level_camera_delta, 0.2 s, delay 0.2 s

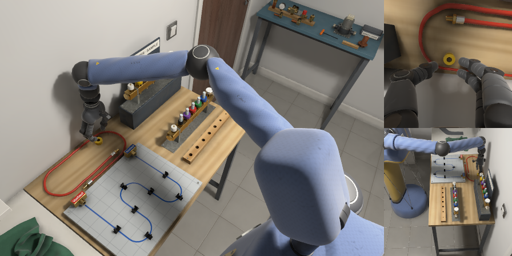R -337 1039 863, -3 100 3, -52 1 -86, 45, tips 0 -34 176, 15 33 178, -15 33 178. Camera 1118, 7 75 66, 100 -9 0

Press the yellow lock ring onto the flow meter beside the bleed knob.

R496532502501502501501t500500500i500500499m500499499
